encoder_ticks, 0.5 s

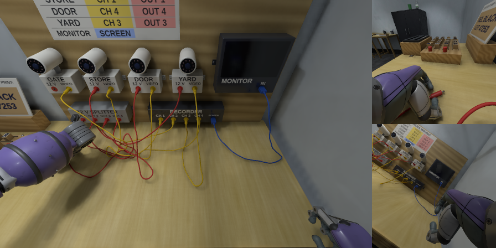R joints -41 21 28 142 69 -8 -36, 284 -299 82, 57 5 -82, 82 7 57, 12, tips 17 28 107, 17 67 108, 6 43 74, -10 40 66. L joints 75 48 -63 74 23 -94 157, 547 475 0, 41 25 -87, 52 -85 0, 13, tips 17 -27 107, 17 -67 108, 6 -44 74, -10 -40 66. Torso joints 409. Base. Head 0 43. Camera 177 0 516, 74 0 -68, 0 -100 0
1585,2281,2370,3662,2832,1957,1643,12,17,28,107,17,67,108,6,43,74,-10,40,66,2897,2598,1331,2890,2312,976,3839,13,17,-27,107,17,-67,108,6,-44,74,-10,-40,66,409,0,0,2048,2047,2532

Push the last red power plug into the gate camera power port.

1587,2280,2370,3662,2831,1955,1643,12,17,27,107,17,67,108,6,43,74,-10,40,66,2896,2591,1330,2875,2308,985,3838,6,18,-33,106,18,-62,108,6,-44,74,-10,-40,65,409,0,0,2048,2047,2532
